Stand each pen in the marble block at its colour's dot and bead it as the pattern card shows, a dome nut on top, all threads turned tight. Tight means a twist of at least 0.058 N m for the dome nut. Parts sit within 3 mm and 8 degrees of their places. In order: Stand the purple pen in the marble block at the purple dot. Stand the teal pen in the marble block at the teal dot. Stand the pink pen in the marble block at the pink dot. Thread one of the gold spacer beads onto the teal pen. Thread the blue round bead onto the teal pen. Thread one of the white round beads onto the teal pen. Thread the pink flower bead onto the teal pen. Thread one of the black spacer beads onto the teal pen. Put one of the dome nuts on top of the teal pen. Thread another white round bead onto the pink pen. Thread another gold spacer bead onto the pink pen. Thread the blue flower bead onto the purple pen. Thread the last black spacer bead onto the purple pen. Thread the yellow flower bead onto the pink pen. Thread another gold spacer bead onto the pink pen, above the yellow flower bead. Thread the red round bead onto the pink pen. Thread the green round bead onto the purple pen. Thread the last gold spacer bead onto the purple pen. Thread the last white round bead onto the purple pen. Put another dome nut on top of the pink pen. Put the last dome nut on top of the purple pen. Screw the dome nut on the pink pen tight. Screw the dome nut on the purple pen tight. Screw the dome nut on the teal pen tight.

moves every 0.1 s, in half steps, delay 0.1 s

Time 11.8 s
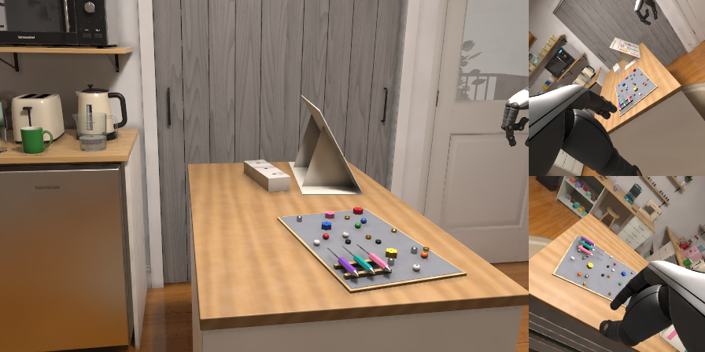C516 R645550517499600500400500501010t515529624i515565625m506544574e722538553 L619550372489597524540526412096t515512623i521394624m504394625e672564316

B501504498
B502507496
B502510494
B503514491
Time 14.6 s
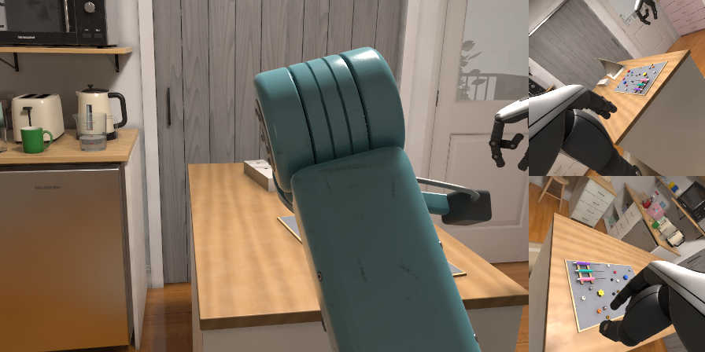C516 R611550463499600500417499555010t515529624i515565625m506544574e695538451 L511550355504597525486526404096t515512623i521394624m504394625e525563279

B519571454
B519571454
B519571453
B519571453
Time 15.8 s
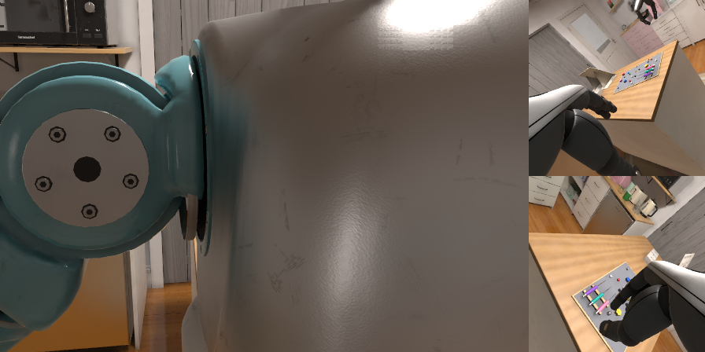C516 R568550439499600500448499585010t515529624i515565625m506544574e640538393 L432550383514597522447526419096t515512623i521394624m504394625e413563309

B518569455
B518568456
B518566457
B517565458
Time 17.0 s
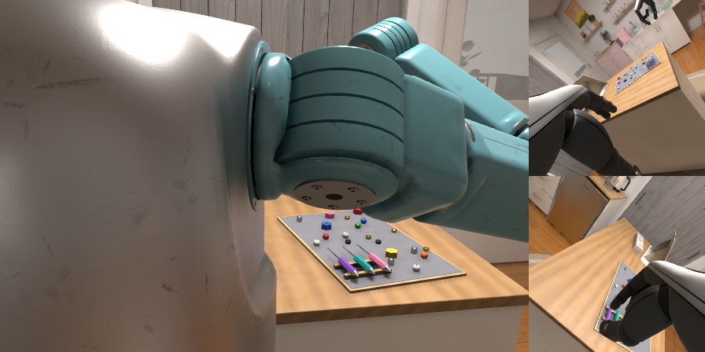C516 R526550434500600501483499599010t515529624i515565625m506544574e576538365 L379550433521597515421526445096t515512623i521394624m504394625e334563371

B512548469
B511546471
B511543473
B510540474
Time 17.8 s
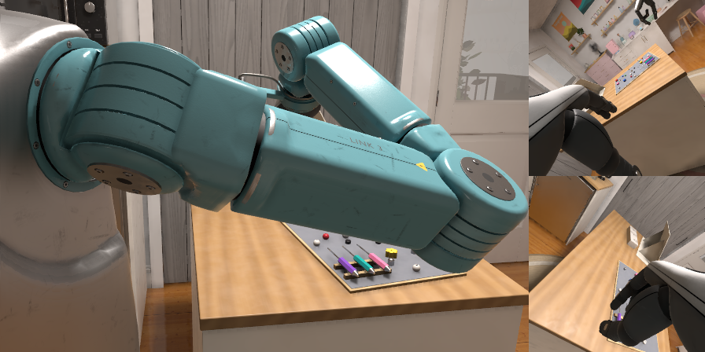C516 R508550437500600501499499600010t515529624i515565625m506544574e546538362 L362550460523597511413526458096t515512623i521394624m504394625e308563406

B506525483
B505522486
B504519488
B503516490
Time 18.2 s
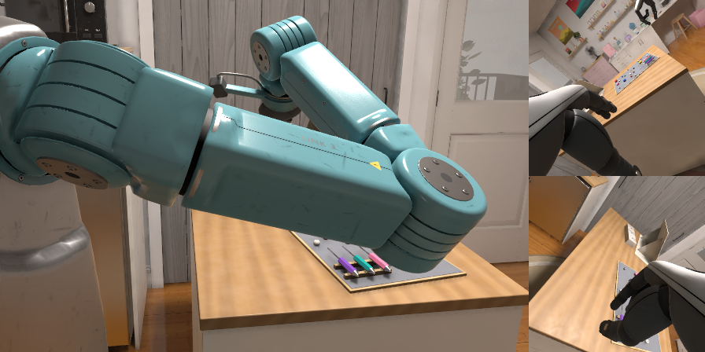C516 R503550439500600501504499600010t515529624i515565625m506544574e537538361 L359550468524597510411526462096t515512623i521394624m504394625e302563416

B503513492
B502509494
B501506496
hold
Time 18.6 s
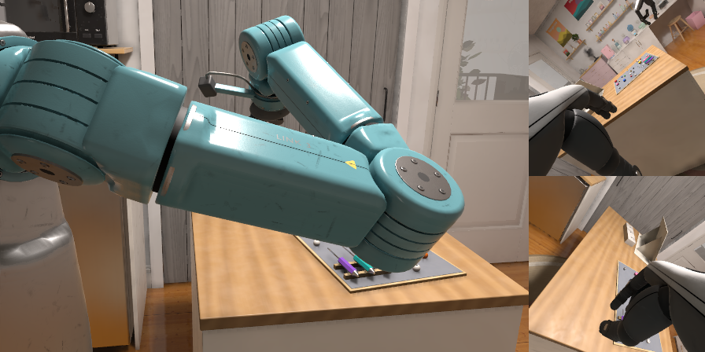C516 R501550439500600500505500600010t515529624i515565625m506544574e534538361 L357550471524597510410526464096t515512623i521394624m504394625e299564421

B502503499
B506506496
B510512493
B514518491
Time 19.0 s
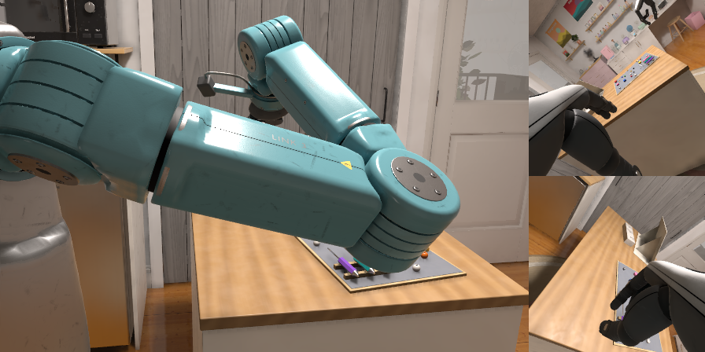C516 R501550441500600501507499600010t515529624i515565625m506544574e532538363 L357550475524597510410526465096t515512623i521394624m504394625e299564425

B518523488
B522527485
B526531482
B529536480
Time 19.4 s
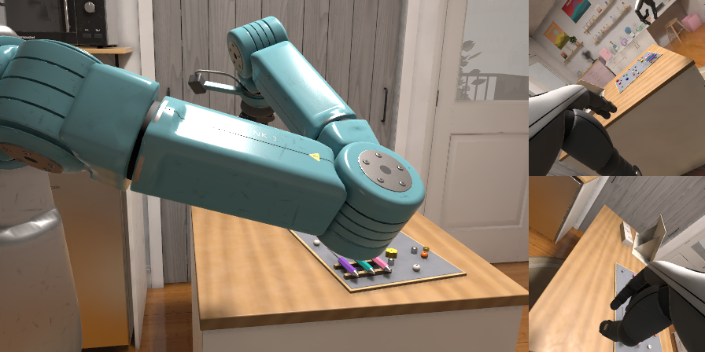C516 R497550450500600501511499599010t515529624i515565625m506544574e525538370 L355550490524597509408526469096t515512623i521394624m504394625e295564443

B532540478
B536543476
B538546474
B540548473
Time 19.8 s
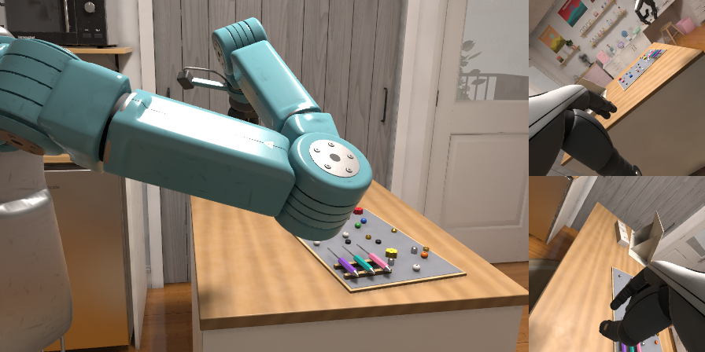C516 R492550465500600501518499598010t515529624i515565625m506544574e514538383 L354550515525597507406526476096t515512623i521394624m504394625e290563473

B542550472
B544552471
B545554470
B545554470
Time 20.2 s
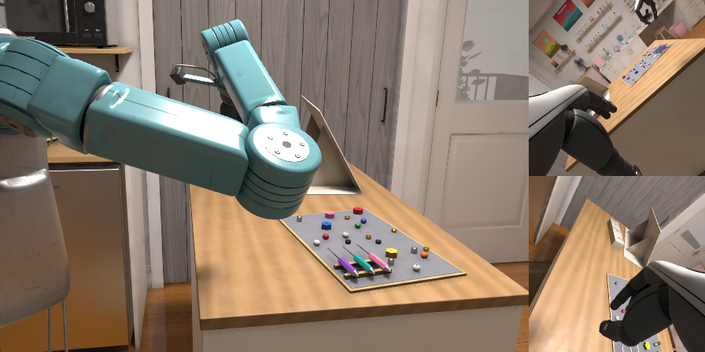C516 R488550484500600501527499596010t515529624i515565625m506544574e503538400 L354550546525597504405526485096t515512623i521394624m504394625e287563510

B545554469
B545554470
B545553470
B543551471
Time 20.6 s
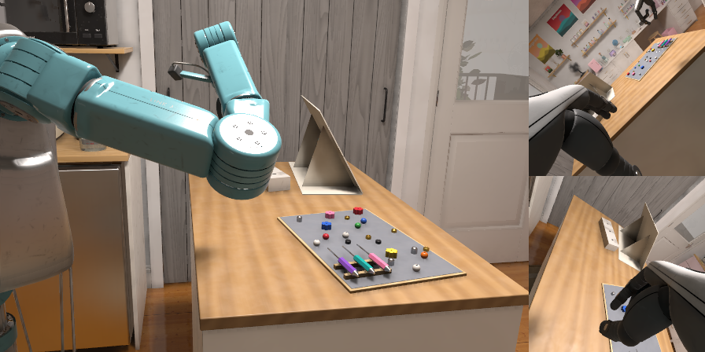C516 R485550504500600501536499593010t515529624i515565625m506544574e492538419 L358550579526597502404526494096t515512623i521394624m504394625e288563549

B541549472
B539547474
B537545475
B534542477
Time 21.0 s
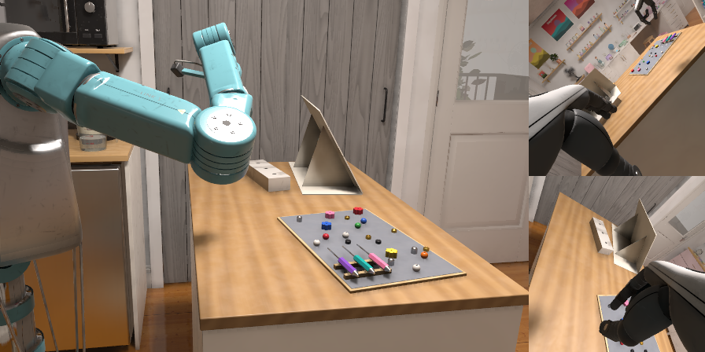C516 R485550521500600501544499590010t515529624i515565625m506544574e485538436 L364550606526597500403526502096t515512623i521394624m504394625e292563582

B531538479
B528533481
B524529484
B520525486
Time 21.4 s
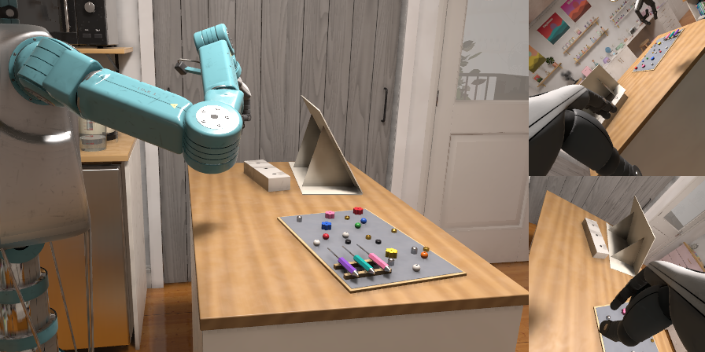C516 R485550534500600501549500587010t515529624i515565625m506544574e480538449 L370550626526597498404526507096t515512623i521394624m504394625e296563606

B516520489
B512514492
B507509495
B503504498
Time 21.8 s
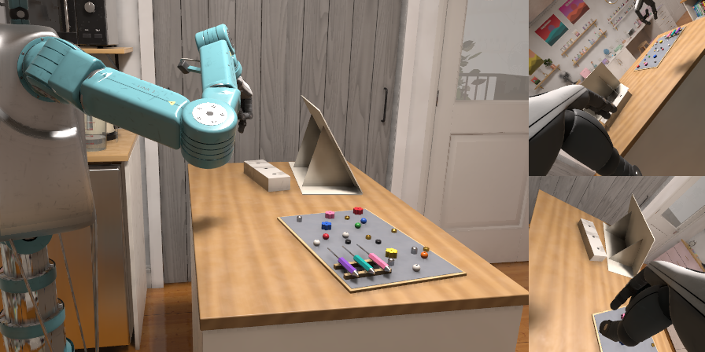C516 R486550540500600500551500586010t515529624i515565625m506544574e478538455 L373550635526597497404526510096t515512623i521394624m504394625e299563617

hold
hold
hold
hold
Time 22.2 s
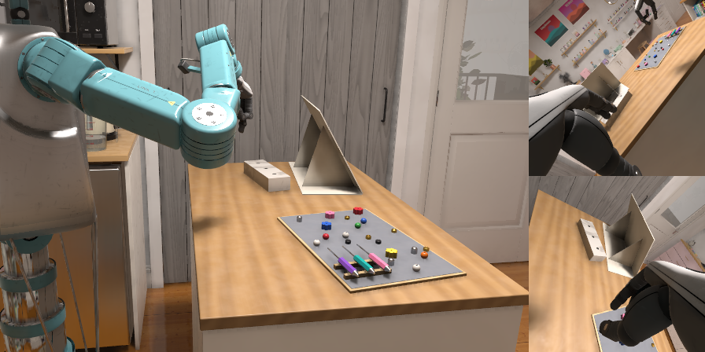C516 R486550539500600501551499586010t515529624i515565625m506544574e478538455 L373550635526597497404526510096t515512623i521394624m504394625e299564617

hold
hold
hold
B506502499
B517506497
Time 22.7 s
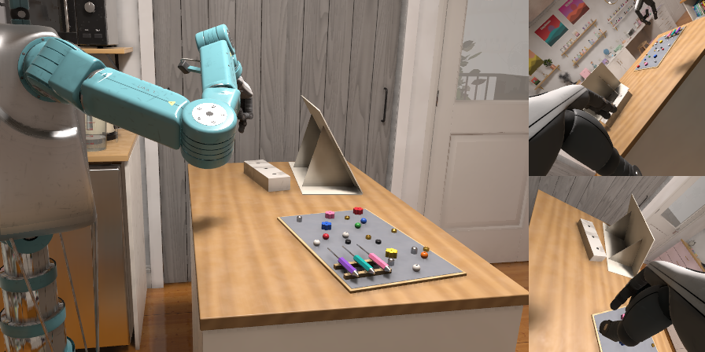C516 R486550540500600501551499586010t515529624i515565625m506544574e479538456 L373550635526597498404526510096t515512623i521394624m504394625e299564618

B530511495
B542515494
B551518493
B554520492
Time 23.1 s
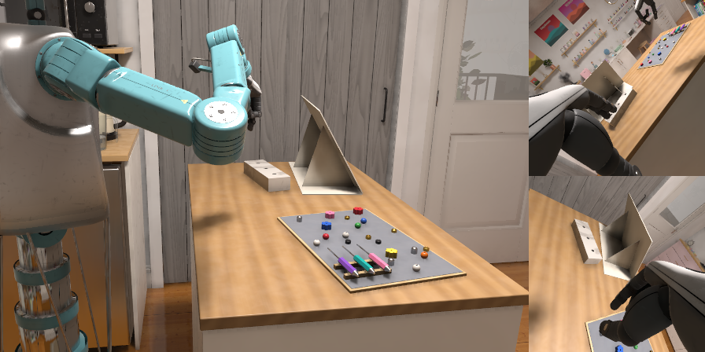C516 R494550551500600501553499585010t515529624i515565625m506544574e487538469 L383550648526597497404526512096t515512623i521394624m504394625e311564634

B554520492
B550518492
B542515493
B530511495
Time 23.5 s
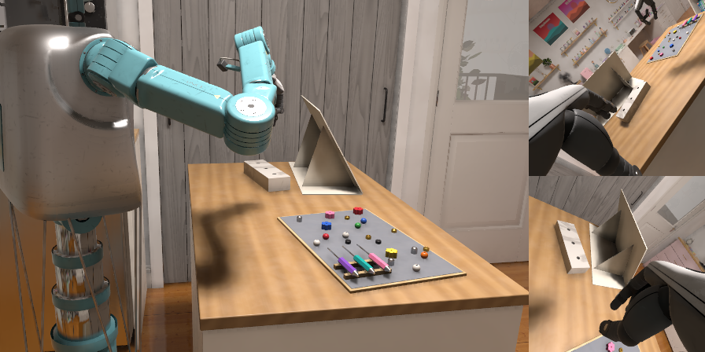C516 R508550569500600500555500584010t515529624i515565625m506544574e498538486 L400550669526597496404526514096t515512623i521394624m504394625e326563656

B517506498
hold
hold
hold
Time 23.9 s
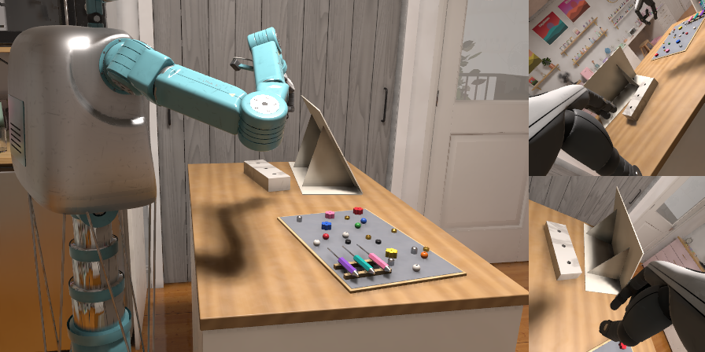C516 R512550574500600500555500583010t515529624i515565625m506544574e500538490 L404550675525597496404526515096t515512623i521394624m504394625e329563660

hold
hold
hold
hold
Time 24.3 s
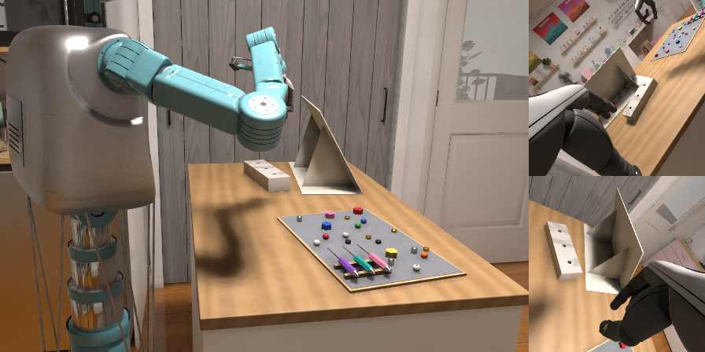C516 R512550574500600501555500583010t515529624i515565625m506544574e500538490 L404550674526597496404526514096t515512623i521394624m504394625e329564660

R507500472485484495500 L520502504489492494500
R516500446467470489500 L542506511478484487500
R521502430457462487500 L550508512473480484500
R520506426454458487500 L550508512473478484500
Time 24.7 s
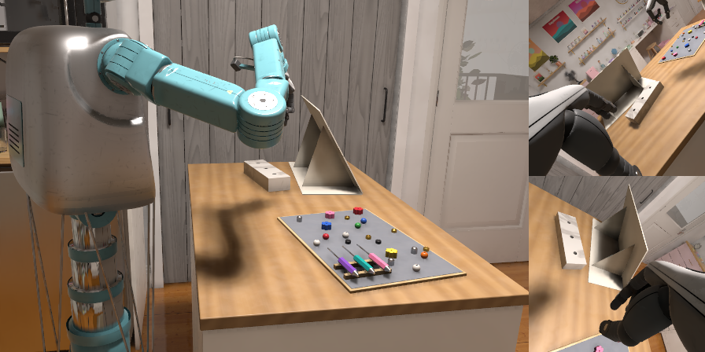C516 R514550566506599486543510590010t515529624i515565625m506544574e501534487 L410551675532594488405532504096t515512623i521394624m504394625e332566659

R520516423454454487500 L550508512473478484500
R519528422455454492500 L550510512473480484500
R519542422455452497500 L553512512471480485500
R519554422455452500500 L556516512469482490500
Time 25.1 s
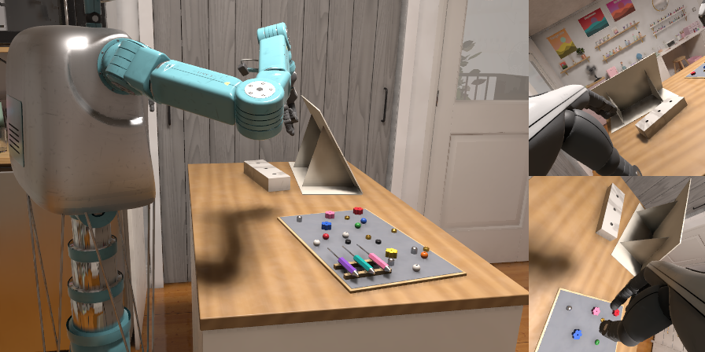C516 R519555548523588459514538591010t515529624i515565625m506544574e498530481 L421553677545586475411541482096t515512623i521394624m504394625e337572656

R520562423456450502500 L559520512469484490500
R520564423457450506500 L560522514469484490500
R519564422460450512500 L560524514468484491500
R520564420462448515500 L563526514466486492500e551522485
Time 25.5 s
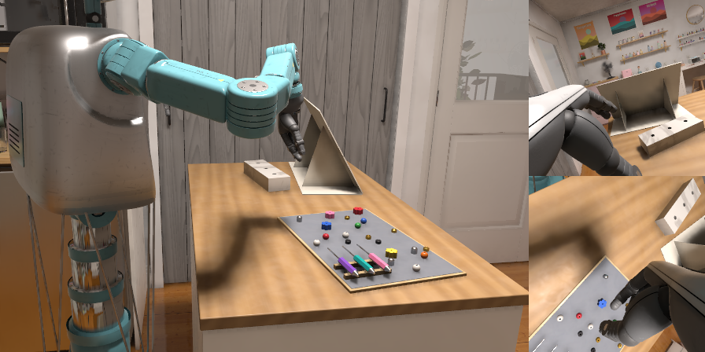C516 R525567531539574445482565574010t515529624i515565625m506544574e495529474 L434556680554575462417541462096t515512623i521394624m504394625e346576654

R520562420462448518500 L566532514466488495500e556520488
R520562420463448519500 L569536514465490496500
R520560423465450523500 L571540514465492499500
R520558423467450529500 L576544516463494501500
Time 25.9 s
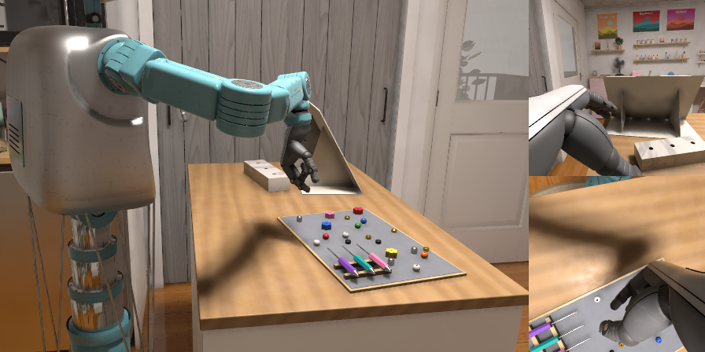C516 R530580514552564443450576541010t515529624i515565625m506544574e492529469 L449563682560561449422532446096t515512623i521394624m504394625e358579652

R520558423470450532500 L578552516464496505500
R522558422471452534500 L582556518466498506500
R522554422474454534500 L582560518468502509500
R520548426477456534500 L582564518470504511500
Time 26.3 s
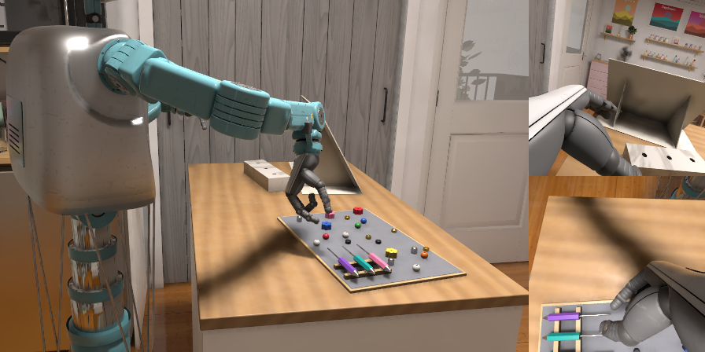C516 R535593498556565448425566501010t515529624i515565625m506544574e490530468 L466573686559548435422514439096t515512623i521394624m504394625e373577654

R518538436481464530500 L578564516472504514500
R514530450484472525500 L576564516476506516500
R509516471489484515500 L564556512484506515500
L552544510488506511500
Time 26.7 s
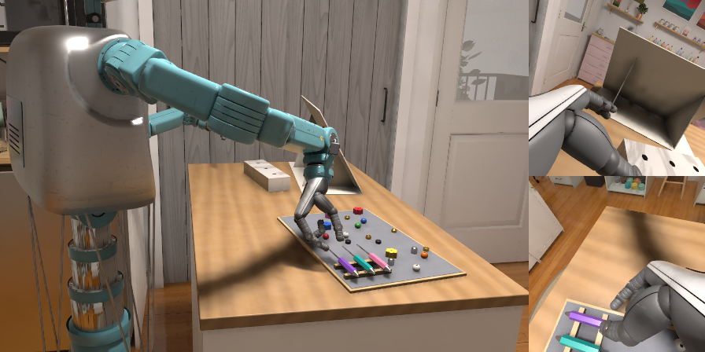C516 R538601485554570453416548474010t515529624i515565625m506544574e490532469 L482587689551538423419494442096t515512623i521394624m504394625e391566660

R500500500 L531528508493504507500
L511510504
L501504501
hold
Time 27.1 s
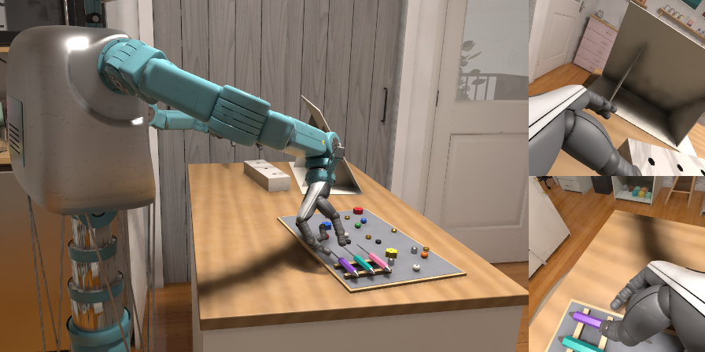C516 R538601485554570453416547473010t515529624i515565625m506544574e490532469 L487591690548537420417488445096t515512623i521394624m504394625e398559662

hold
R508506488
R514514477501498501500
R517516474
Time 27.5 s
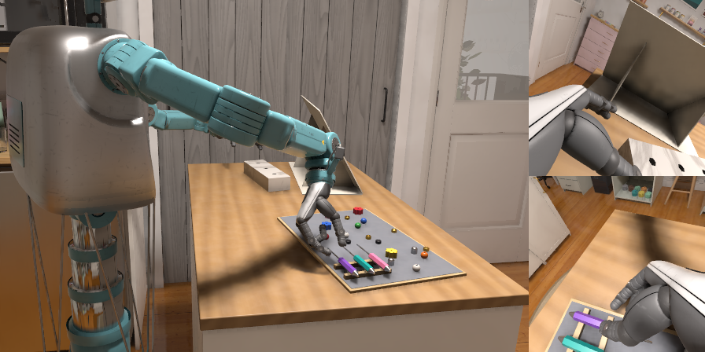C516 R539602483554570453416547473010t515529624i515565625m506544574e490532469 L487591690548537420418488445096t515512623i521394624m504394625e398559662

R517516477
R514518485
R512518495
R511518501
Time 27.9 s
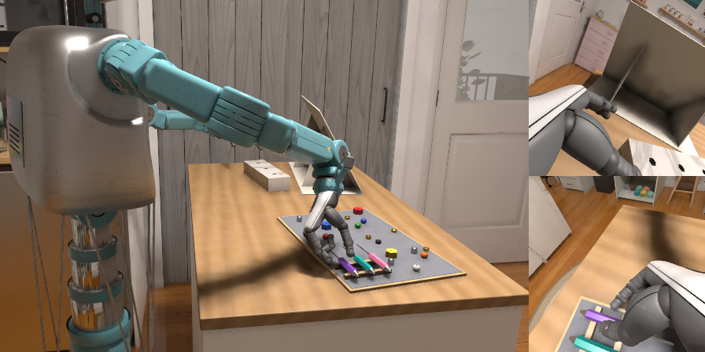C516 R543605479554570453416546473010t515529624i515565625m506544574e491534470 L487591690548537420418488445096t515512623i521394624m504394625e397559662

R508518503
R504512502
hold
hold
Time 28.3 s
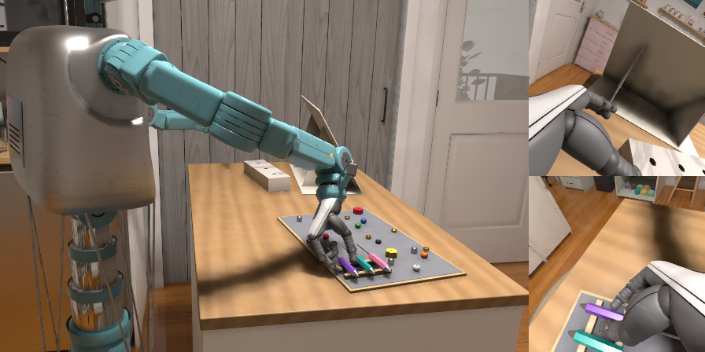C516 R544608479554570453416546473009t515529624i515564625m506544574e491536471 L487591690548537420418488445096t515512623i521394624m504394625e397559662

hold
Rt500505500i500497500
hold
Ri500496500
Rt500504500i500496500
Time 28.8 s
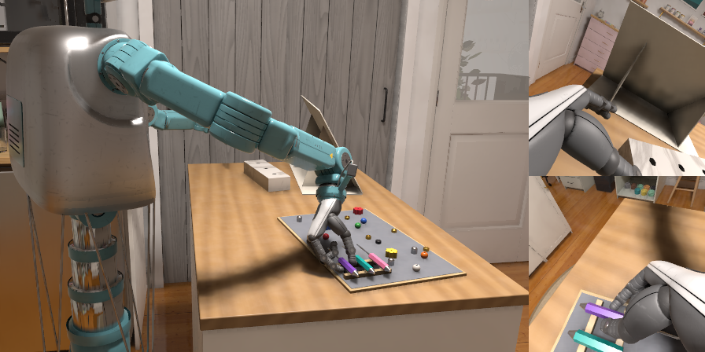C516 R544608479554570453416546472004t515533624i515561625m506543574e491536471 L487591690548537420418488445096t515512623i521394624m504394625e397559662

Rt500504500i500496500
Rt500499500i500496500
Rt500502499i500498499
Rt501507498i501494498m500500498
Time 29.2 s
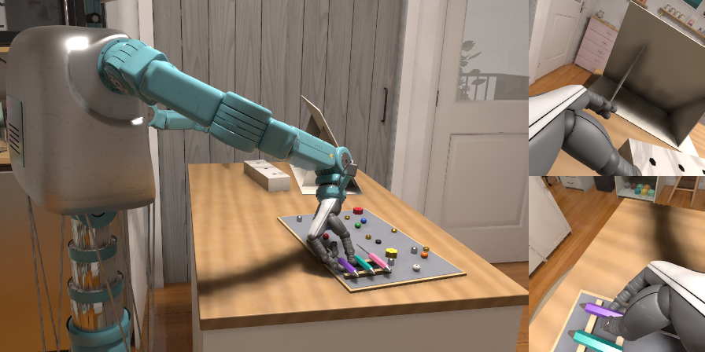C516 R544608479554570453416546472003t515533625i516559626m506543574e491536471 L487591690548537420418488445096t515512623i521394624m504394625e397559662

Rt501512497i501492497m500500497
Rt501511497m500500497
Ri502491497m500500497
Ri502490497m500500497
